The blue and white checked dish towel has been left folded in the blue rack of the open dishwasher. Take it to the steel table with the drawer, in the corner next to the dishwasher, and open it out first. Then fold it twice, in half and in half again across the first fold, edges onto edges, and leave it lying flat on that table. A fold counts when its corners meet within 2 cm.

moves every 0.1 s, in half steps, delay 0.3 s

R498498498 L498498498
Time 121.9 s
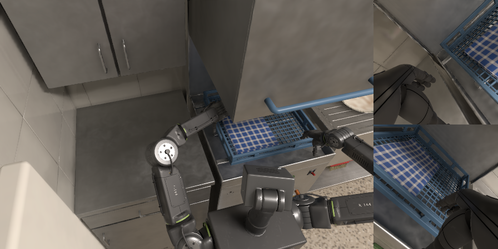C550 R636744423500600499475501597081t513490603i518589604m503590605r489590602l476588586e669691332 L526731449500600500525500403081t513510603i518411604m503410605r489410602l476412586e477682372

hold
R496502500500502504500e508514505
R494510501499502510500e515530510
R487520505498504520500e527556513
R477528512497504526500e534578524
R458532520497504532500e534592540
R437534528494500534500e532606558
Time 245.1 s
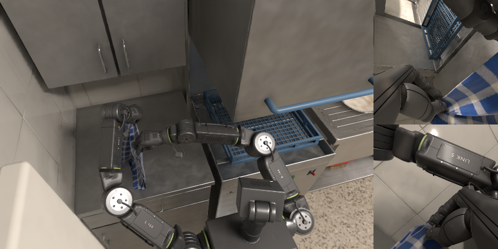C550 R453707392440580501421441484000t511530605i518542605m503543608r489539603l477540592e568706397 L445708430470589534418494444000t515468604i518457606m503462606r489462602l476460592e442700339

R569564515503498472500 L573566518488506497500
R569566515503496472500 L573566518488506497500
R569566515503496472500 L573564516486504497500
R569566515503498474500 L573564518486504497500e519504534
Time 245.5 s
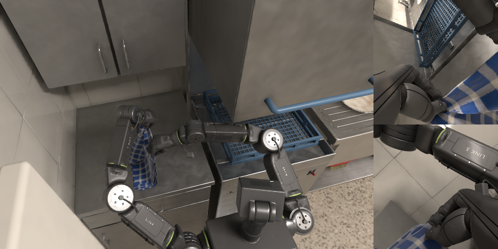C550 R466719396454589502413455482000t511530605i518542605m503542608r489539603l477540592e577707402 L457720433473592528415491447000t515468604i518457606m503462606r489462602l476460592e442702342

R569564515503498476500 L573564518488506497500e520504536
R567564515500498480500 L571564515490506497500
R565564515500498484500e546518517 L567562515492504497500
R563562517499498490500e551520515 L565562515492502499500
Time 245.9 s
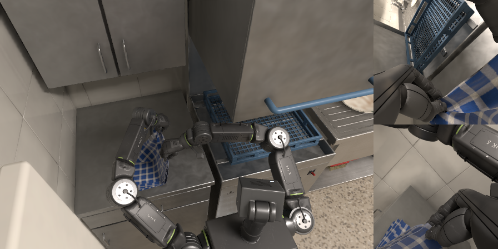C550 R478731399468595503407469480000t511530605i518542605m503542608r489539603l477540592e585709406 L470731437475595521414488451000t515468604i518457606m503462606r489462602l476460592e444703347

R563562515499500492500 L563562515494502499500
R563560515497500494500 L565562515494504501500
R563562515 L563560515494504499500
R563562515496498496500 L563560515494504499500
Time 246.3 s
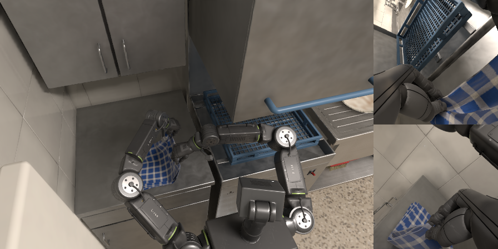C550 R489743402476597503405477478000t511529605i518542605m503542608r490539603l477540592e594712408 L481743440477596516413487453000t515468604i518457606m503462606r489462602l476460592e447704353

R563562515496498496500 L563560515494502499500
R561560514 L563560513494502501500
R557558512498500496500e548530505 L559558512494502501500
R553554512498500496500e544528503 L555554512496504500500
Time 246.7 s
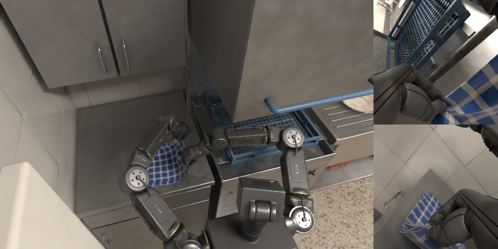C550 R501755405479598501404480479000t511529605i518542605m503542608r490539603l477540592e606719412 L493755443477596513412484456000t515468604i518457606m503462606r489462602l476460592e453707361

R547548511496498496500e538528502 L547550511496504498500
R543546511 L541544508
R537540508496500498500 L537540508498504500500
R534536506496500498500 L534536506
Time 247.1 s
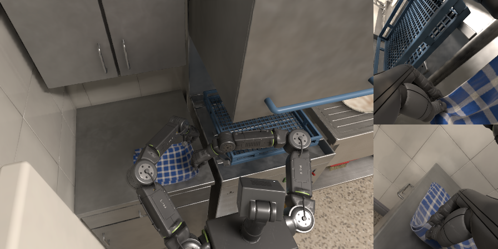C550 R511765407481598499404481478000t511529605i518542605m503542607r490539603l477540592e615724412 L503765445477597510411483458000t515468604i518457606m503462606r489462602l476460592e458709368

R526528505 L528528503500504500500
R518520504 L518518502500502498500
R510510501 L510508501
R504504498 L504504498
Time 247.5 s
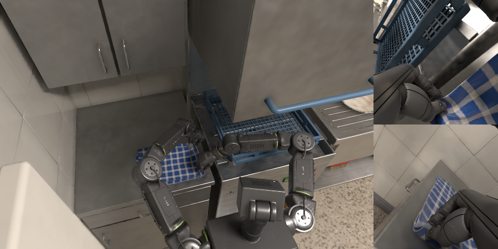C550 R516771409482598497404482479000t511529605i518542605m503542607r490539603l477540592e619728412 L509771447477597509410482460000t515468604i518457606m503462606r489462602l476460592e461711371

hold
hold
hold
hold
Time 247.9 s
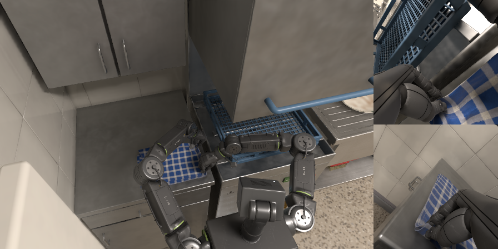C550 R518774409482598497404482478000t511529605i518542605m503542607r489539603l477540592e621730412 L510773447478597509410483460000t515468604i518457606m503462606r489462602l476460592e462713372

hold
L498498498
R498498498
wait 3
Lt504462476m502512492
Lt502472485i498516492m501503496r500494501l498494501
Lt499497498i500495500m500483502r499484502l498485502
Lt498518501i500481500m500475500r499478501l500475500
Lt498523501i499481499m501478500r500481500l501480499
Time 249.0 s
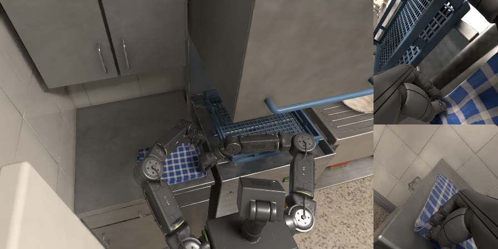C550 R518773409482598497404482479000t511529605i518542605m503542607r489539603l477540592e621730412 L510773447478597509410483460000t515468604i518457606m503462606r489462602l476460592e462713372

Lt499522501i499482498m501486498r502490499l502489499
Lt500509500i500492499r501493499l502494499
Lt500502500i500497500m500498500
Lt500499500
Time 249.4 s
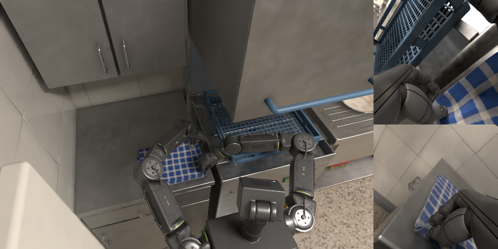C550 R518773409482598497404482479000t511529605i518542605m503542607r489539603l477540592e621730412 L510773447478597509410483460032t513483605i518439606m503438606r488439603l476437592e462713372

hold
Lr500499500
hold
L500496498
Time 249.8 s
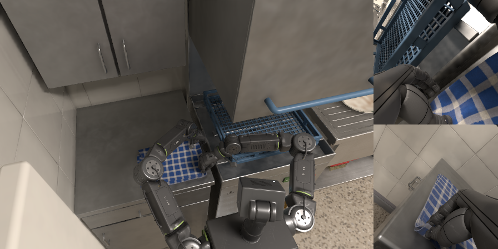C550 R518773409482598497404482479000t511529605i518542605m503542607r489539603l477540592e621730412 L510773447478597509410483460040t513487604i518434605m504434606r489434602l477433592e462713372

hold
L500494498
hold
L498494496
L498492496
L498486496
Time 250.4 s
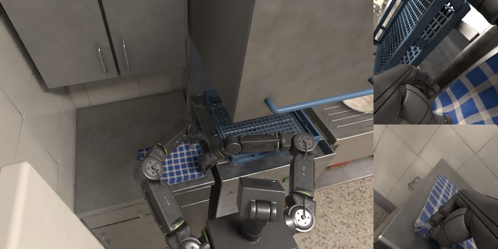C550 R518773409482598497404482479000t511529605i518542605m503542607r489539603l477540592e621730412 L510773447478597509410483460040t513487604i518434605m504434606r489434602l477433592e462713372

L498472498
L494460497502500500500
L485450494504500498500
L471446491506500499500
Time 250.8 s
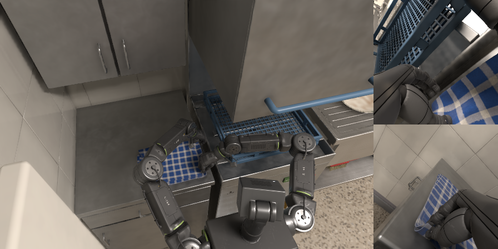C550 R518773409482598497404482479000t511529605i518542605m503542607r489539603l477540592e621730412 L510771447478597509410483460040t513487604i518434605m504434606r489434602l477433592e462712372

L443452486506500497500
L416460481506498497500
L392468477506498497500
L378472473506498497500
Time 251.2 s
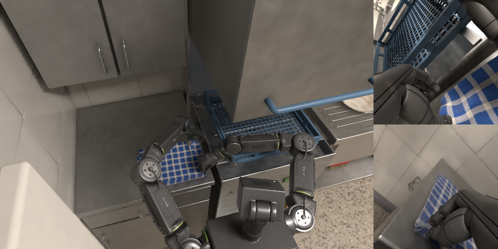C550 R518773409482598496404482479000t511529605i518542605m503542607r489539603l477540592e621730412 L505762446479597512410485460040t513487604i518434605m504434606r489434602l477433592e459709368

L374474473506498497500
L372476472506496497500
L372482472506496497500
L372490474504496498500
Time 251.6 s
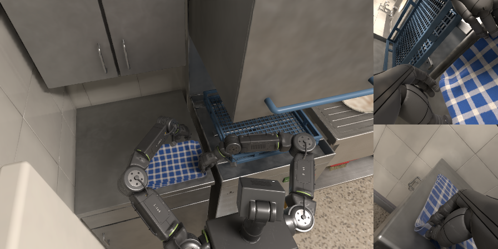C550 R518773409482598496404482479000t511529605i518542605m503542607r489539603l477540592e621730412 L488757443481597515410489459040t513487604i518434605m504434606r489434602l477433592e450710361

L372498474502496498500e466520462
L372502476502496498500e471522469
L372504476502496498500
L374506477502496500500
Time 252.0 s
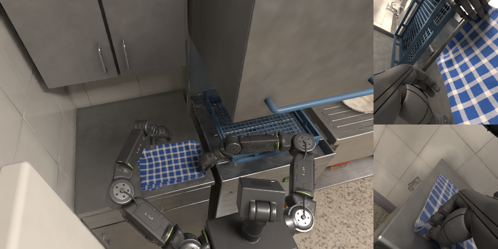C550 R518773409483598497404482479000t511529605i518542605m503542607r489539603l477540592e621730412 L462755438483597519410493456040t513487604i518434605m504434606r489434602l477433592e438715349

L378506477502496500500
L385506480502496500500
L409504484502496500500
L437502487
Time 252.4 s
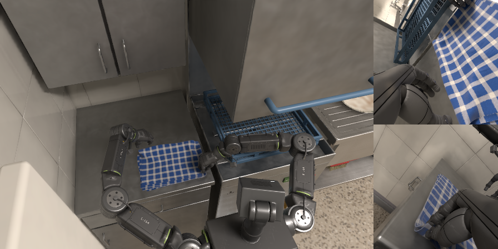C550 R517773409483598497404482479000t511529605i518542605m503542607r489539603l477540592e621730412 L440756434484597520411494454040t513487604i518434605m504434606r489434602l477433592e433720344

L469500493
hold
hold
L502498498
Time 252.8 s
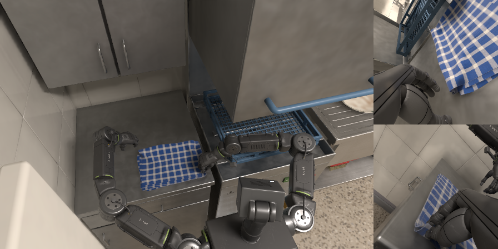C550 R517773409483598497404482479000t511529605i518542605m503542607r489539603l477540592e621730412 L427757432484597520412495453040t513487604i518434605m504434606r489434602l477433592e432722344

hold
hold
hold
L504498498
hold
hold
L504496498
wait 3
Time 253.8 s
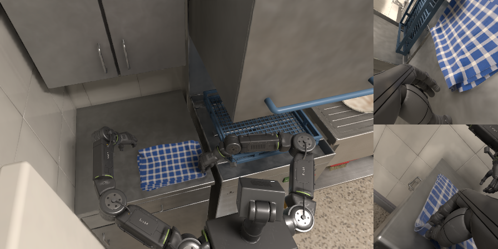C550 R517773409483598497404482479000t511529605i518542605m503542607r489539603l477540592e621730412 L426757432483597520412495453040t513487604i518434605m504434606r489434602l477433592e432722344

Rt507540476i497479488m502486491r500501500l499502500
Rt504522490i499496497m501500497r499510501l498509501
Rt502498499i500512500m500513499r499517501l498519501
Rt502488500i499514500m500516499r500517500l500519500
Rt502484501i500517499m500514498l501512499
Ri500512500m501509499r501508499l501506499
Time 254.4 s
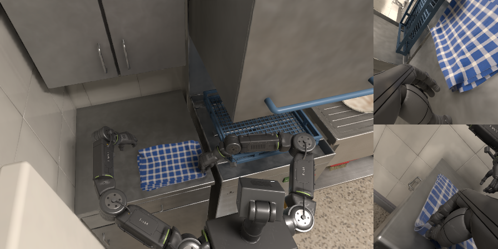C550 R517773409483598497404482479001t511531604i518544606m503545607r489544603l476545592e621730412 L426757432483597520412495453040t513487604i518434605m504434606r489434602l477433592e432722344

Rt500495500i500505500l501503499
Rm500501500
Rt499501500
hold
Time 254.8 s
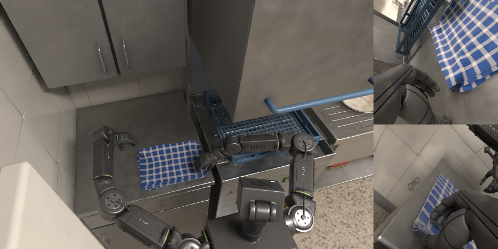C550 R517773409483598497404482479031t513517605i518562605m503561605r489559603l476561592e621730412 L426757432483597520412495453040t513487604i518434605m504434606r489434602l477433592e432722344

R502498498t500501500
R502496498
R500496498
R500496498
R500494498
R500492498
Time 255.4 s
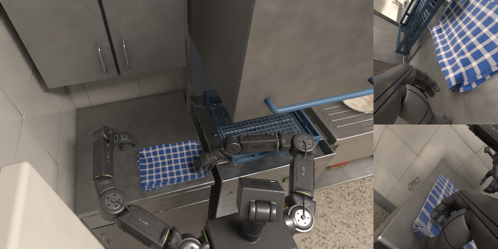C550 R517773409483598497404482479030t513518604i517561605m503561605r490561602l477562591e621730412 L426757432483597520412495453040t513487604i518434605m504434606r489434602l477433592e432722344

R500482498
R500470498
R494460495500502500500 L502500498500498500500
R485452492500506500500 L505500494
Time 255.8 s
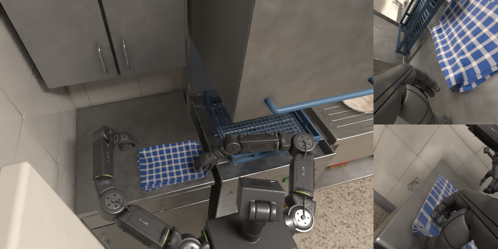C550 R517772409483598497404482479030t513518604i517561605m503561605r490561602l477562591e620729412 L426757432483597520412495453040t513487604i518434605m504434606r489434602l477433592e432722344

R461454486502510500500e462454496 L505502490500496500500
R432464479504516498500e434440495 L506506483500492502500
R406476472508518499500e405430490 L508508479500490502500
R389484466510522497500 L509510475500488502500
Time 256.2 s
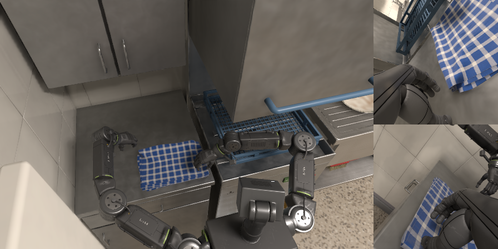C550 R516766409483598497404482480030t513518604i517561605m503561605r490561602l477562591e619727412 L427757432483597520412495452040t513487604i518434605m504434606r489434602l477433592e432722344

R381488463510524499500 L511512473500488502500
R379492463510524499500 L511514473500486502500
R383500468510524499500e370452456 L511516473500488502500
R389510470508522499500e372468452 L511518475500488502500
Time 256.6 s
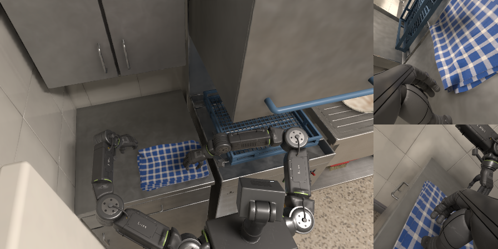C550 R499761405485599503402485491030t513518604i517561605m503561605r490561602l477562591e599712409 L428759428481596519416494446040t513487604i518434605m504434606r489434602l477433592e429723337

R394520473508522499500e379500463 L510522477500490502500
R398526475508520497500e386536476 L510524479500490502500
R400526475508520499500e391562483 L510526481500490502500
R404526478508520499500e396572479 L508526481500490502500
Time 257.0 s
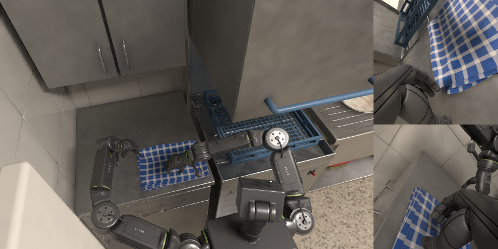C550 R481761400487599509401487503030t513518604i517561605m503561605r490561602l477562591e583706403 L429761424478596517420493441040t513487604i518434605m504434606r489434602l477433592e428724332

R419524481506516499500e412564477 L508520483500492500500e492518483
R441518484506512499500e432550477 L507514487500494500500
R465510490504508500500 L507508491
R485504494
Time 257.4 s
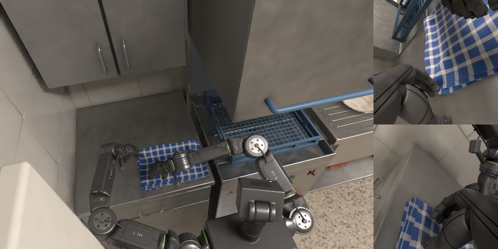C550 R461766396491598515402489515030t513518604i517561605m503561605r490561602l477562591e560717398 L430767421476596516424492435040t513487604i518434605m504434606r489434602l477433592e426726327

hold
L502498498
hold
hold
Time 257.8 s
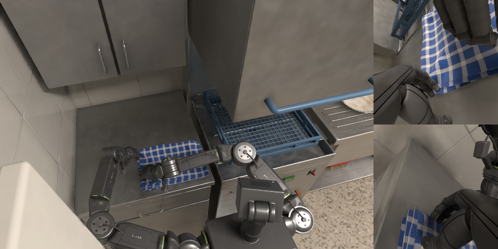C550 R454768394493598517402489519030t513518604i517561605m503561605r490561602l477562591e555720396 L430768419476596515426492434040t513487604i518434605m504434606r489434602l477433592e425727326

hold
hold
R504498500
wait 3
R502502496498496500500 L502502500
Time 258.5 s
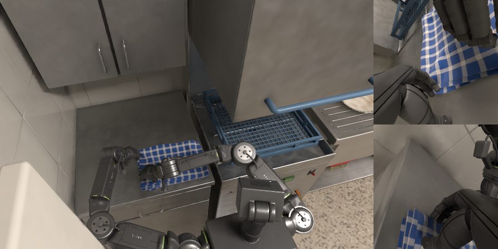C550 R454769395492598517402489519030t513518604i517561605m503561605r490561602l477562591e555720396 L430768419476596515425492434040t513487604i518434605m504434606r489434602l477433592e425727326

R501506492494488499500e499530512 L502506500
R499510488490478497500e498552518 L504510504
R497516486486472497500 L504514504
R496520483483466494500 L503516506
R496520481483464494500 L503518506
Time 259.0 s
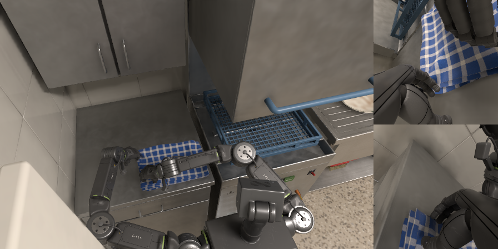C550 R454770393492599514401490514030t513518604i517561605m503561605r490561602l477562591e555724398 L430770420476596515425492434040t513487604i518434605m504434606r489434602l477433592e425727326

R496520481483464494500e482546496 L503518506
R496520481482464496500e479540492 L503518506
R496520483486470497500e479540490 L504516504
R497518486488476497500e481534488 L502516504
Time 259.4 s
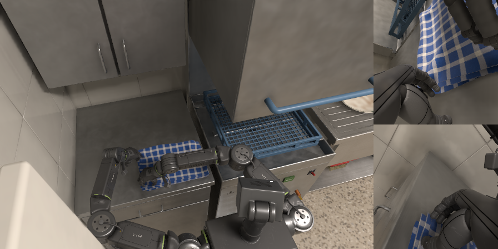C550 R453773390494600502400494494030t513518604i517561605m503561605r490561602l477562591e553733399 L430773421476596515425492434040t513487604i518434605m504434606r489434602l477433592e425728327

R499516490 L502514502
R502514496 L502512500
R502510498 L504508498
R504510500 L502508498
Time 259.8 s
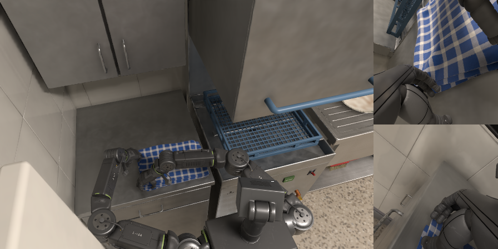C550 R452777388497600494402496479030t513518604i517561605m503561605r490561602l477562591e550739397 L430776422476596515425492434040t513487604i518434605m504434606r489434602l477433592e425729328

L500508498
hold
Rt500498501
Li502499501
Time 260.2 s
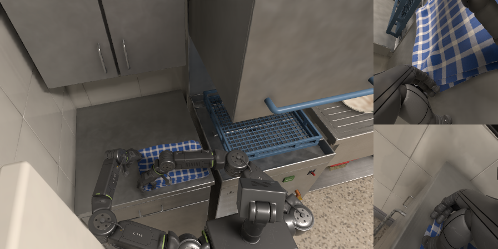C550 R453777388497600494403496478029t512520604i517561605m503561605r490561602l477562591e550739397 L431777422476596516425492434040t513487604i517435605m504434606r489434602l477433592e425729328

Rt501497501
R500508500t500500501i500497500m500498500r500497500l500497500
R496508498t500503500i500495500m500495500r500495500l500495500
R494508497500500500500i500495500r500495500 Li502498500
R492508497t501507499m500499500r500495500l500495500 L500508498
R492506497t502523493i500489497m500495498r500495500l500496500
Rt504536484i499482493m500491497
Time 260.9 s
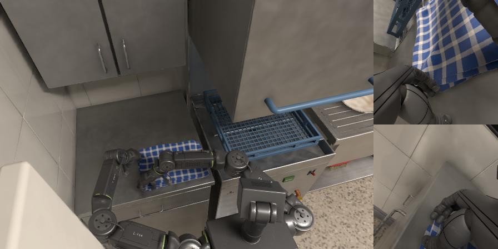C550 R452777388497600494403496478025t512520604i517557605m503558605r490558602l477559591e549739396 L431777422476596516425493434040t513487604i517435605m504434606r489434602l477433592e425730328

Ri499484493r500497500l500497500
Rt502512495i500492497r500497500l500496500 Li502498501
Rt500479508i501507503m500506503r500505500l500503500
Rm500507503r500506500
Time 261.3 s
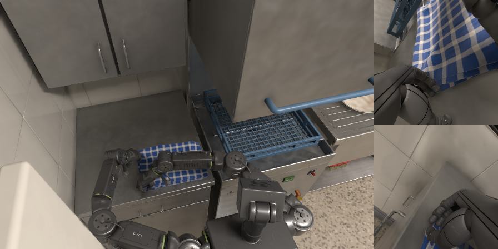C550 R451778387497600494403496478000t514539599i517547603m503553603r490553602l477555591e548740396 L431777422476596516426493434040t513487604i518435605m504434606r489434602l477433592e425730328

Rr500507500
Rt499489502i500503500m500505502r500505501
R502500500500500500500t499491501r500501500 L502500500500500500500
Rt499490502m500503501r500498500 Li502497501
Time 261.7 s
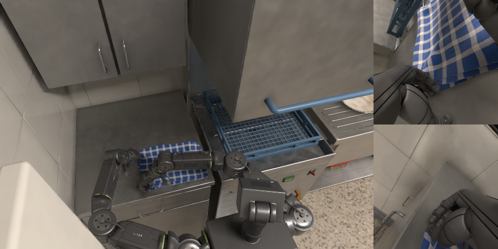C550 R451778387497600494403496478010t513531603i517554606m503553604r490556602l477556591e548740396 L431777422476596516426493434040t513487604i518435605m504434606r489434602l477433592e425729328

hold
Rt499493501 L502500498i500497500
Rm501500500
Rt499497500i500499500m500498499l500499500
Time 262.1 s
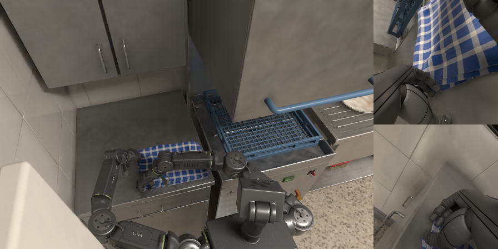C550 R451777387497600493403496478019t513524604i517555605m503556605r490557602l477557591e548740396 L431776423477596516426493434040t513487604i519435606m504434606r489434602l477433592e425730328

Rt500502500r500494500l500495500
Rt502520494i500491497m500494498 Li500499500
Rt504534485i499483494m500491497
Rt505537478i499480491m500489495l500498500 Li499499500
Rt503523486i500486494m500492497r500498500l500497500
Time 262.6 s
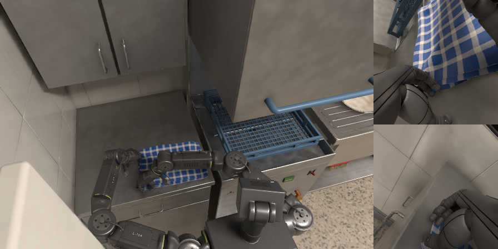C550 R451777387497600493403496478015t513526604i517553605m503554605r490552602l476553591e548740396 L431776423477596516426493434041t513487604i518433606m504434606r489434602l477433592e425729328

Rt499483507i502506502m500505503r500499500l500499500
Ri501504502r500503500l500503500
Rt499483507i499504502 Li500501500
Ri499501501r500504500
